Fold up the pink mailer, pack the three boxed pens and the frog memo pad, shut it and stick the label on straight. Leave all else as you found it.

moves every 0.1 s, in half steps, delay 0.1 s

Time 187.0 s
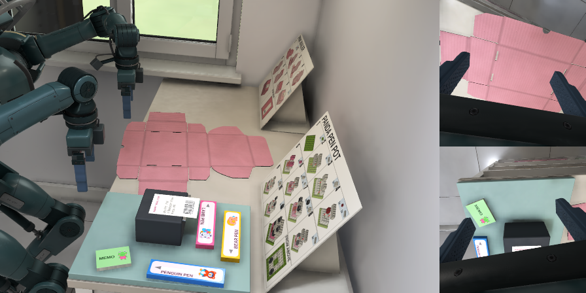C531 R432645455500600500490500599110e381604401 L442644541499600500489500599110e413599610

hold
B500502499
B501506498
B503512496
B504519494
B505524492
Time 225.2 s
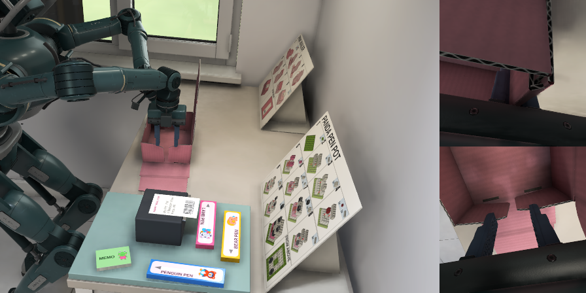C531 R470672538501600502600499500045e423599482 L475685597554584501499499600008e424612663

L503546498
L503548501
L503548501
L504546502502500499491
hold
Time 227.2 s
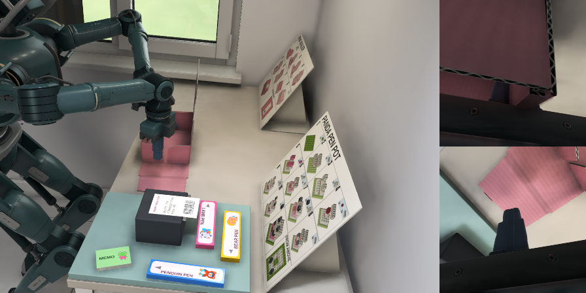C531 R466668508500600502538499592000e409604460 L474687596551586501499499600009e425613663

R527562445500454500500
R525564449500460500500
R517568471500476500500
R509568492
R504544502
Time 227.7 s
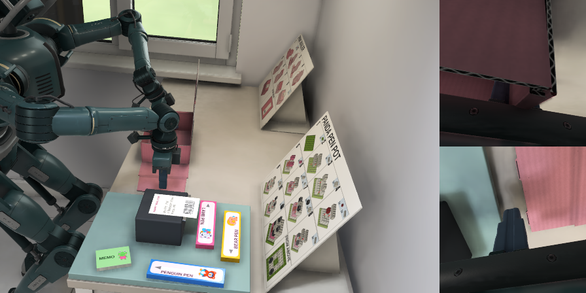C531 R471683495499600501500499600000e409613457 L474687596551586501499499600009e425613663

hold
R503504501
hold
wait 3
R506504501
hold
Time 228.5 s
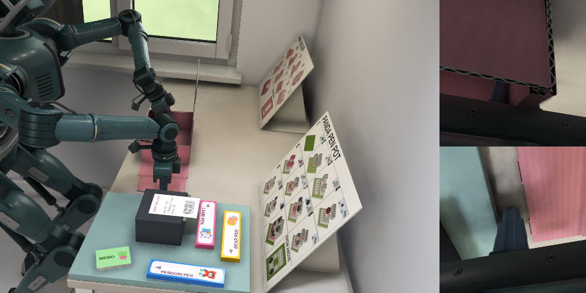C531 R471688495500600501500499600000e410615457 L474687596550586501499499600009e425613663

hold
hold
R495502503497498499500 L506524501490498492500
R491502508 L506524501481498493500
R492502517504498500500 L506524501483498492500
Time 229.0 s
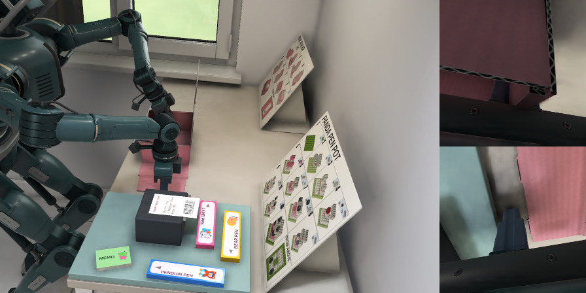C531 R471689496500600501500499600000e410615457 L474687596550586499499501600009e424613664

R498500523517500501500
R502488525532500501500e483504485 L507524500503498493500
R504474526543500501500 L507524500509498492500
R502464537552500500500 L507524500514498492500
R502460548555500501500 L506524499512500493500
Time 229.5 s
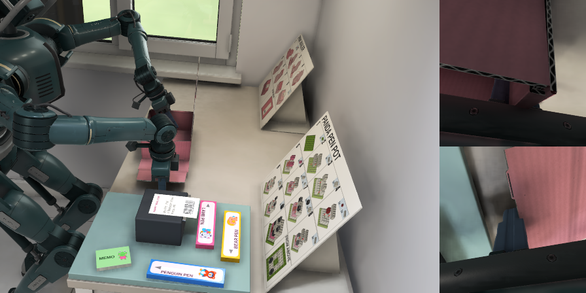C531 R470686501500598520499480598000e407616454 L474687597550587496499505600009e423614666

R501454558554498499500 L507524500506500491500
R502452563549498500512
R499462559543498501500
R501474551533500500528
R502482541519500500500
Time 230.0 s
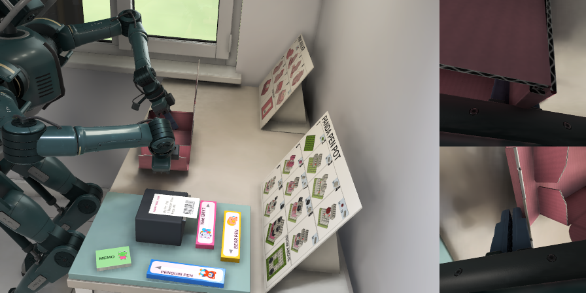C531 R470674514500580560499440580007e403622450 L474687596550587501499500600009e424613663

R501484535506500501524
R500486549e518488514
R501488566498500501511e524486520
R501498570e530486526
R500506564497498502500
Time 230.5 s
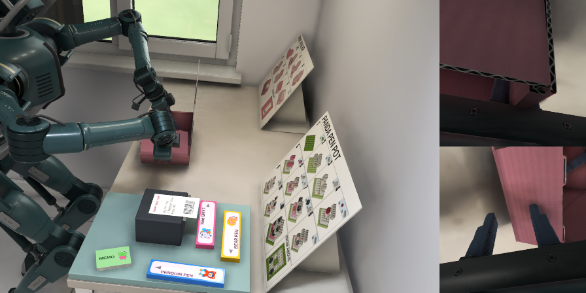C531 R470669527500575566499434575046e406621453 L474687596550587500500500600009e425613663

R501510554492498503500
R502508544488500500500
R501506535486500500500
R501504528481500500500
R501510521472500501500
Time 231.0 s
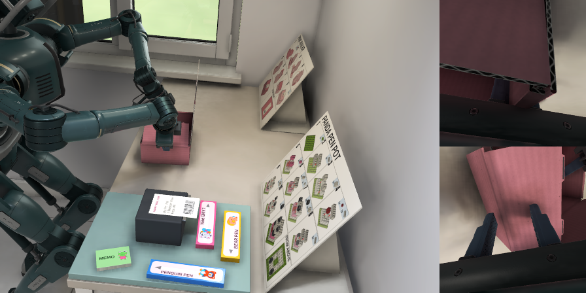C531 R470669540500579561499439579046e412618459 L474687596550587500500500600009e424613663

R502518515465500501500
R500522512461500501500
R501524506460500499500
R504526500460504489500e519456545
R510528496462506477500
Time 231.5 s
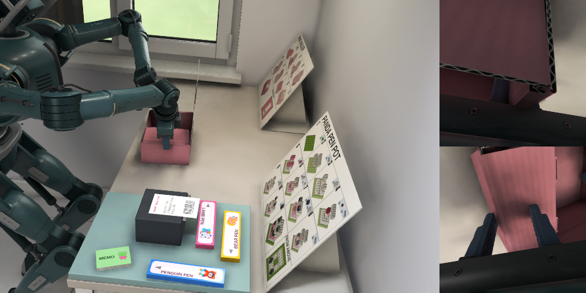C531 R470672543500593535499465593046e419609469 L474687596550587500500500600009e424613663

R512530497462506470500
R512534497465506470500
R514536496471504469500
R514538492478504469500
R514536492488502470500
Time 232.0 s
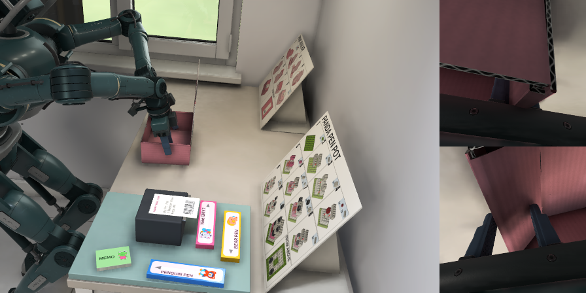C531 R472679542525597505499495600046e422599480 L474687596549587500500500600009e425613663

R512530493495500470490e503508501
R513520490497500469500e501514490
R513510490498502471483e500518486
R510504489500502481500e498512485
R509502485500502493472e496508486
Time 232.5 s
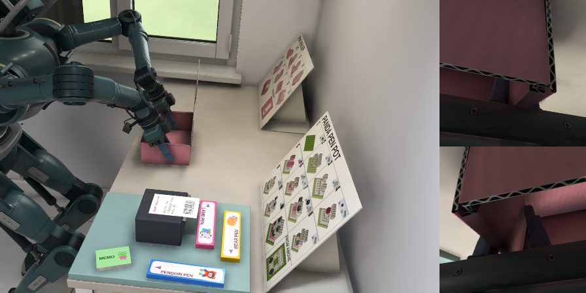C531 R474685541550586501498500600028e423601480 L474687596549587500500500600009e425613663

R508502486
hold
hold
R504520500498500501505
R504534500
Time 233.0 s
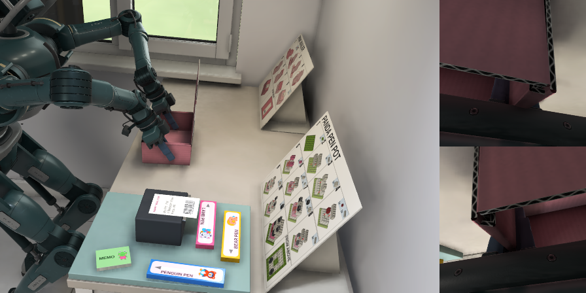C531 R474684539553585501499500600009e422601478 L474687596549587501499500600009e425613663

R504538500
R503540498
R503542498
R505540497497500499496
hold
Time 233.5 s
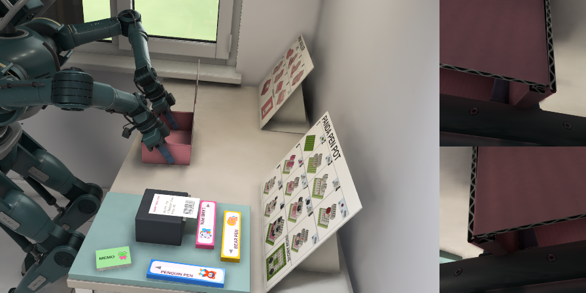C531 R474687539552585501499499600014e423603478 L474687596549587500499500600009e425613663

hold
hold
R506538499500500496500
hold
hold
R506516499500500496517 L504512502501500490519
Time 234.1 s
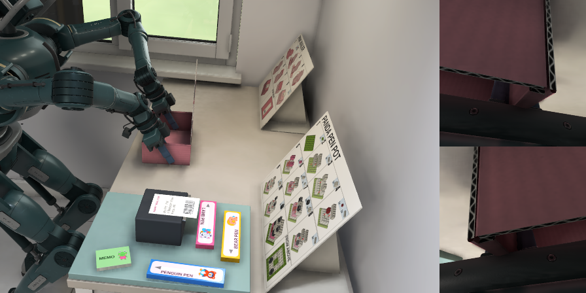C531 R474687539551586500499500600011e423603478 L474687596550587500499500600009e425613663

R506496499 L504500502
R502480499500500496500 L499488503502500492500
R497466499500500500500 L492472503502500499500
R486440500501500516500 L487442501500500514500
R478416499500500533500 L482416502501498532500
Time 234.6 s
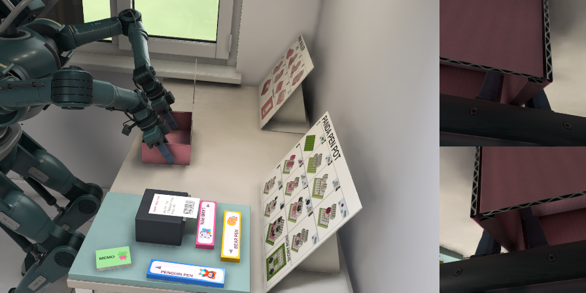C531 R473684539550586500499501600028e421601477 L474684597550586501499499600028e424612663

R473398495500498549500 L477400505501498547500
R470400486502504556530 L465400512499500555500
R487432454508534542500e483482487 L444428542497502544500
R510472418509568522500e478492472 L425460576498502527500
R524496395508590509500e474502462 L416480595501500516500
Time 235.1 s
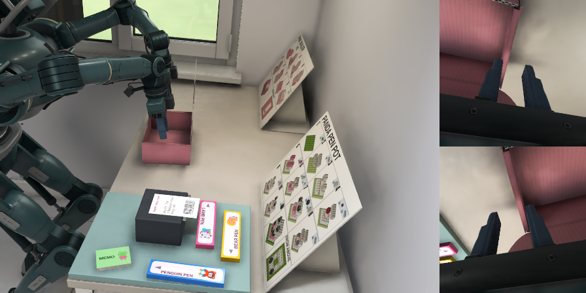C531 R469661534516599499509500600040e416593475 L466662601515599501499499600028e420602665

R527498393506594506500e477508463 L415482598501500516500
R527498393507592507500e480508468 L415482598501500516500
R527498393507592507500e485512472 L421484589501500513500
R527498393506592506500e488524470 L449492558501500509500
R526500394504592507500
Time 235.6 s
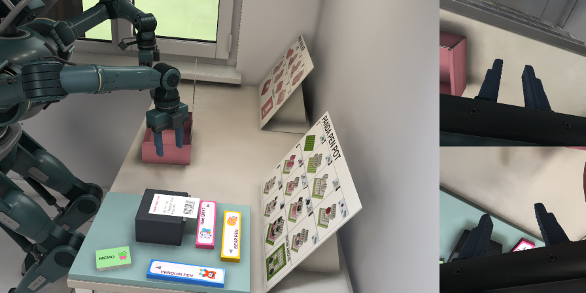C531 R475660507507600497579497561058e410594466 L444656625502600500500500600028e401604687

R527500396507590507500 L498502504
R525500404507584507500e500528486
R516500438503554505500e501524490
R506502475501522502500
R502500499499502498500
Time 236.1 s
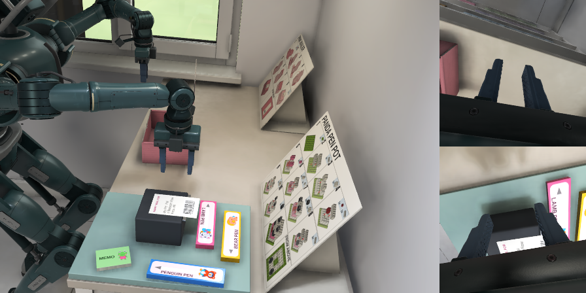C531 R481660482499600500600501492058e409601461 L442656628500600501500499600028e399605689

L500502500
hold
hold
R498498501
hold
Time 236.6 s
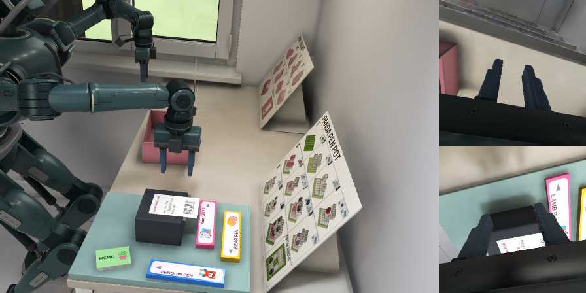C531 R481659482500600500600500491058e409601461 L442656628500600501499499600028e399605689

hold
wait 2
B503495503
B509488508
B515479513
B520473516
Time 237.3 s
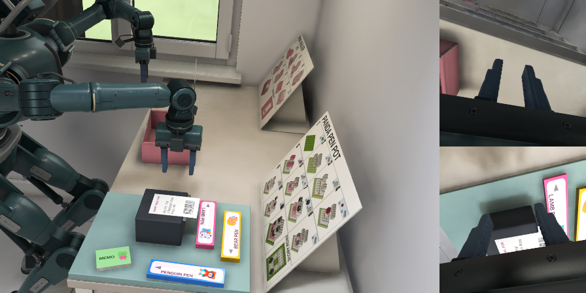C531 R483659482500600499600500492058e412601460 L442656627500600501498499600028e399605688

B522470518
B522471518
B519474517
B514480513
B508488508
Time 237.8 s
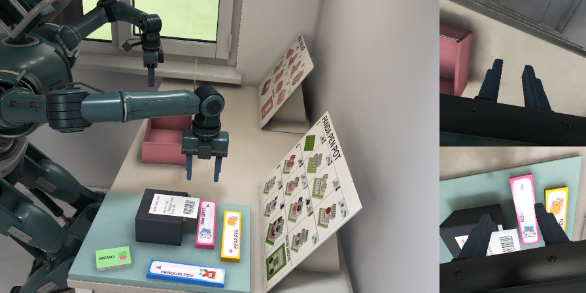C531 R500659476500600500600500498058e429601450 L450656618500600501492499600028e403605677

hold
hold
hold
hold
hold
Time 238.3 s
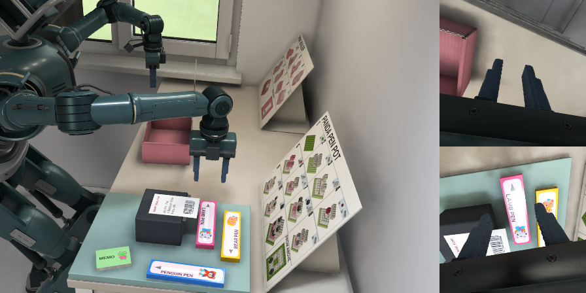C531 R503659475500600500600500500058e433601448 L451656617500600501491499600028e403605674

hold
R501538497500502500500
R501578494500506500500
R499600491501508502500
R500592493500506500500
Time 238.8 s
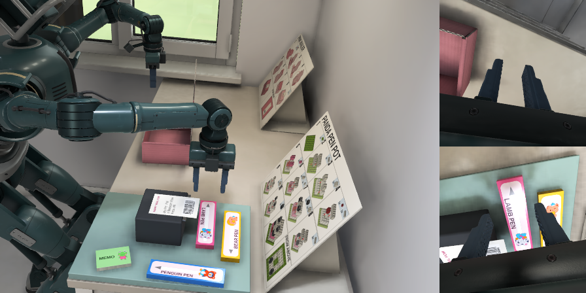C531 R503669475500600500600500497058e434604447 L451656617500600501491499600028e403605674

R501572497
R502550499500502500483
R500528500
R500514500
hold
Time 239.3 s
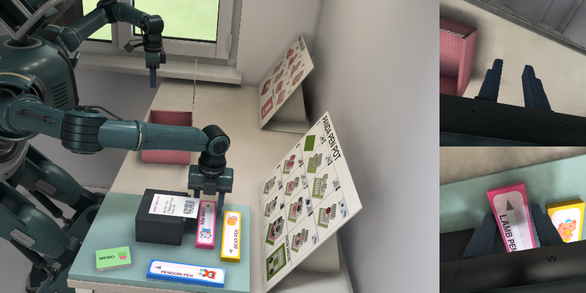C531 R503684474500600500600500495045e435611447 L451656617500600501491499600028e403605674

hold
hold
R500502500500500500497
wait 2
R504460500e495478503
R508414502
R517378515502498499500
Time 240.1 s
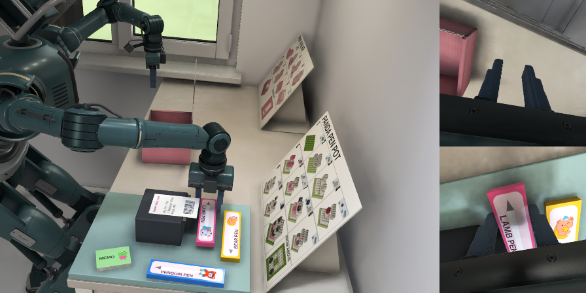C531 R503679474500600500600500494043e435610447 L451656617500600501491499600028e403605674

R514380529
R477420543500498500500
R432468550
R406496549498496501500e457480461
R404502551e460482466
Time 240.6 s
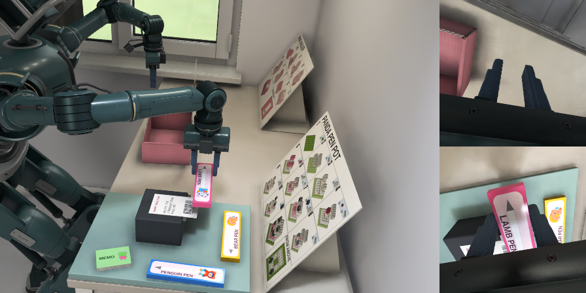C531 R497659483500600500600500496043e432600448 L451656617500600501491499600028e403605674

R404502553500496500500e465488470
R402502554500496500500e468492475
R401502553500496500500e474492481
R408502557e487492494
R439502583501498502500e517478527
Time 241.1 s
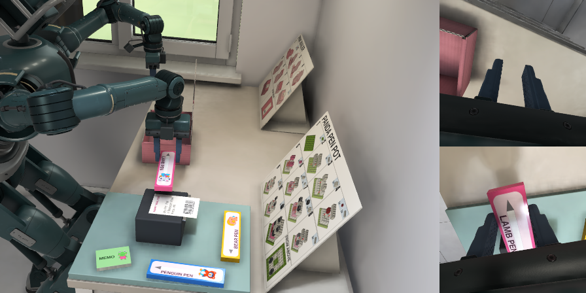C531 R472659497501600500600499500043e423597441 L451656617500600501491499600028e403605674

R473502611e548470565
R491502626e561468589
R494502626e558474596
R494502626e554480601
R496502625e547484605
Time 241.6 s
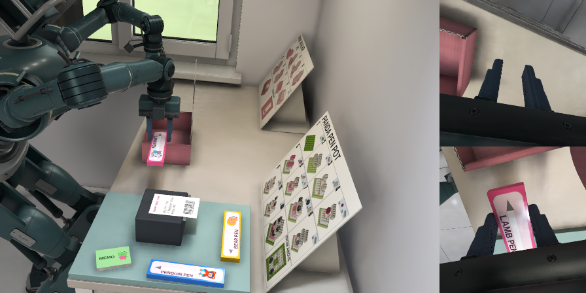C531 R466659526500600499600500500043e434590457 L451656617500600501491499600028e403605674

R496502625e539490608
R495502624501500502500e533496609
R493500625e525502612
R495502624e519508613
R501516622e515520614
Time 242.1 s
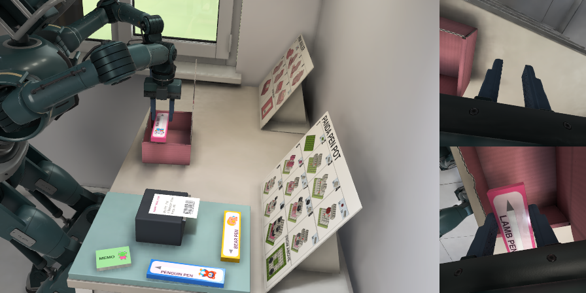C531 R465660558500600499600500500043e444588486 L451656617500600501491499600028e403605674

R509534612e512532610
R513568577e514544579
R513596536e516552544
R510608508e517554520
R504600500e515548512
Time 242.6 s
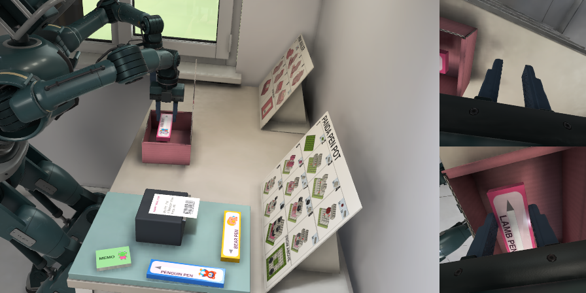C531 R467675579500600499600500500043e447597509 L451656617500600501491499600028e403605674

R500568500
R500534500500500500512
R502510499
hold
hold
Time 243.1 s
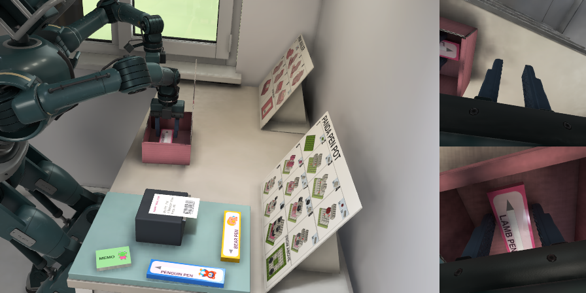C531 R467688579500600500600500500055e450605512 L451656617500600501491499600028e403605674

R500500500
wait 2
R500456500
R499414498
R496400493
R493416488
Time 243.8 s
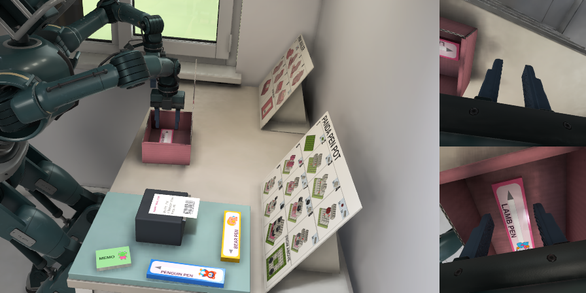C531 R467676578500600500600500500055e449600510 L451656617500600501491499600028e403605674

R493422485
R494428475
R496454437e489464436
R501484393500500500500e490472398
R505498369e486484376
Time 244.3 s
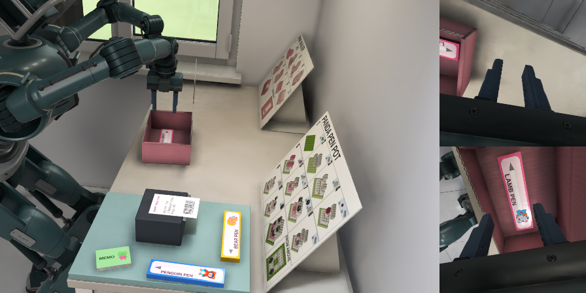C531 R466660568500600500600500500055e445590501 L451656617500600501491499600028e403605674

R503500366e480494373
R503500366e473500378
R503500366e465504383
R503500366499500498500
R503500366
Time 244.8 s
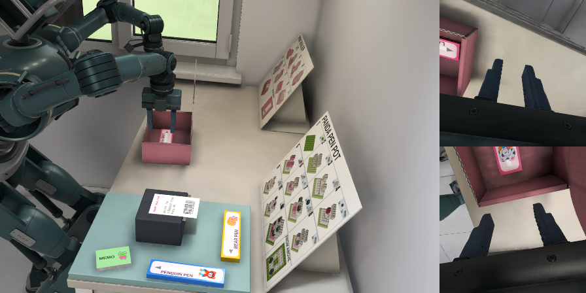C531 R466660534500600501600500500055e439588469 L451656617500600501491499600028e403605674

R502500364
R509500367498500501507e439528406
R534502384498502501500
R563502401
R580504410498504501500
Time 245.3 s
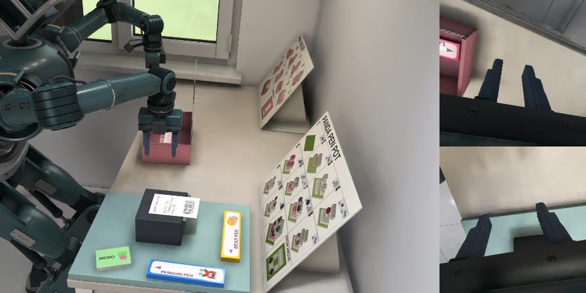C531 R470660502500600501600500500062e425595443 L451656617500600501491499600028e403605674

R584504412498504501500
R584504412500504500500e508512502
R582504413499504498500e514508508
R582504413499504498500e520510513
R583504415499504498500
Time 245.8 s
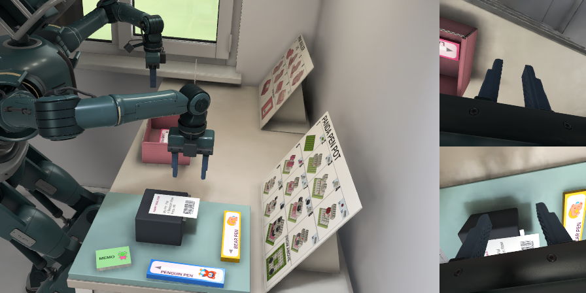C531 R491661478500600500600500496062e426600441 L451656617500600501491499600028e403605674

R583504415500504500500
R581504419500504500500
R572504427499504498500
R564504436499504498500
R554504447501502497500
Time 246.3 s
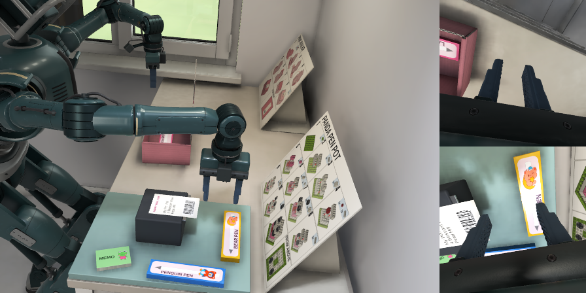C531 R511662457499600500600501493062e436605449 L451656617500600501491499600028e403605674

R533504470
hold
hold
hold
R503532501
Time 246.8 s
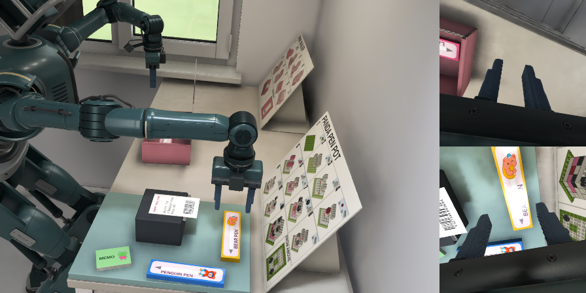C531 R517662451500600500600500492062e442609457 L451656617500600501491499600028e403605674

R504566500
R504586500
R504582500
R503566501
R503550501500502500479
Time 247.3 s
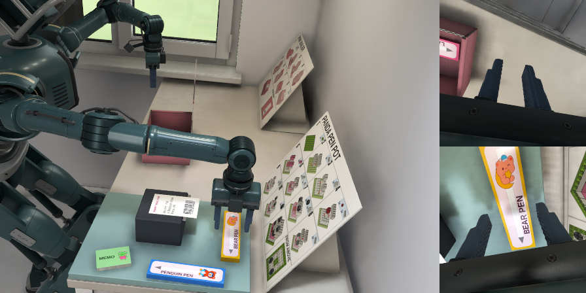C531 R518679451500600500600500492062e443616456 L451656617500600501491499600028e403605674

R501528502
R500512500500500500500
R499502498
hold
R500502500
R500502500500500500497
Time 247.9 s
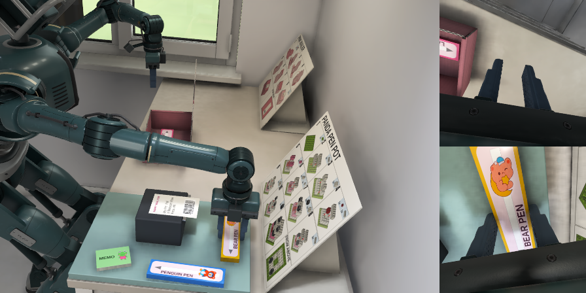C531 R518684451500600500600500492043e443619456 L451656617500600501491499600028e403605674

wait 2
R500460500
R498414501
R492382514e487436499
R480386529
R462424545498498501500
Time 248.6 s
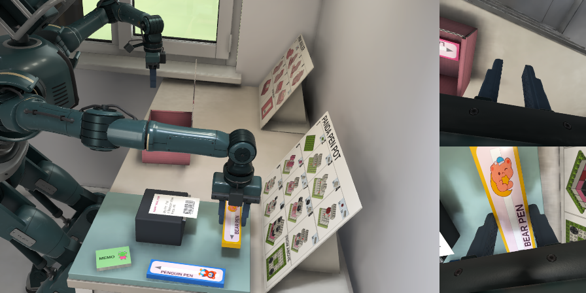C531 R517670452500600500600500492043e442612456 L451656617500600501491499600028e403605674

R444468554498496501500
R432494561
R420498572500496500500
R410498582500496500500
R406498587500496500500
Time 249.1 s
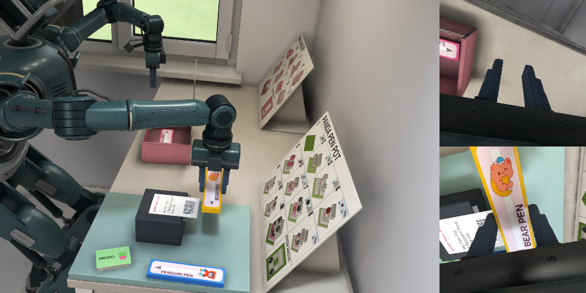C531 R502660467500600500600500494043e431602445 L451656617500600501491499600028e403605674

R406498587501496502500e468482480
R405498586501494502500
R405498586
R406500587501496502500
R419500593499496503500
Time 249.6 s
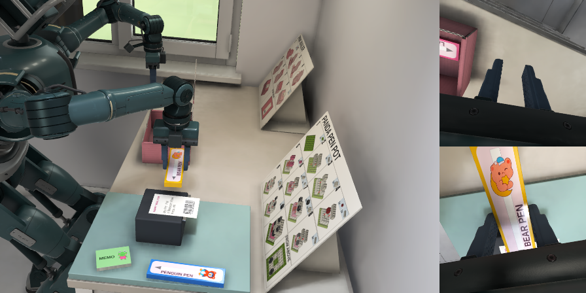C531 R477659490501600500600499498043e422598439 L451656617500600501491499600028e403605674

R449500607e534468547
R479500621e552460576
R494502626
R496502625
R496502625
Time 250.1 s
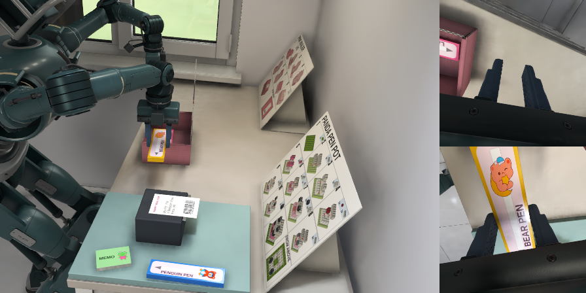C531 R466659518500600499600500500043e431591453 L451656617500600501491499600028e403605674

R494500626
R494500626e536488607
R496506625e530494611
R504520623e528508612
R509542608503498501500e526526602
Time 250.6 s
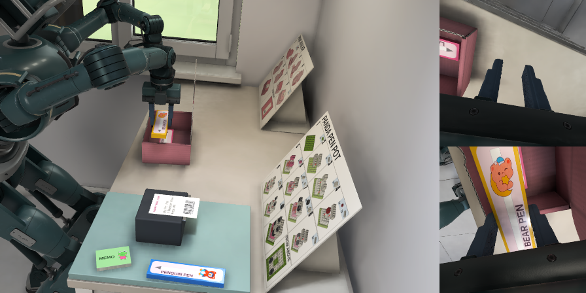C531 R465660550500600499600500500043e443587481 L451656617500600501491499600028e403605674

R513572570
R512594530502500499500
R509592506
R503572501
R500544500
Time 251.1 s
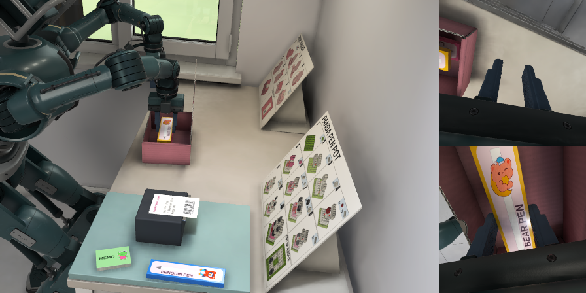C531 R467678566500600500600500501043e449597498 L451656617500600501491499600028e403605674

R499522498500500500512
R502508499
R502502499
hold
hold
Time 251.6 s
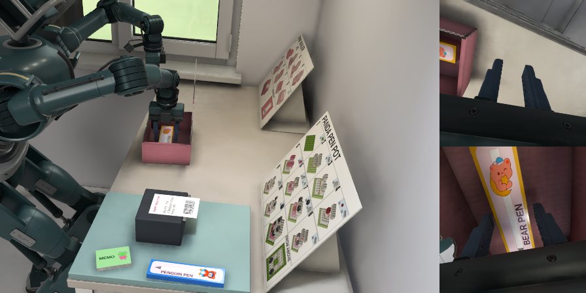C531 R467684566500600500600500501055e450601499 L451656617500600501491499600028e403605674

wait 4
R499498498
hold
hold
hold
R500458500
R499412498
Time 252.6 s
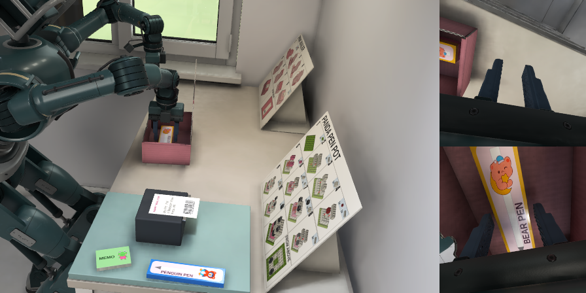C531 R467684565500600500600500501055e450600498 L451656617500600501491499600028e403605674

R493382488e474440474
R488388470e473442460
R493428429e475460426
R500474387e476482394
R502500364
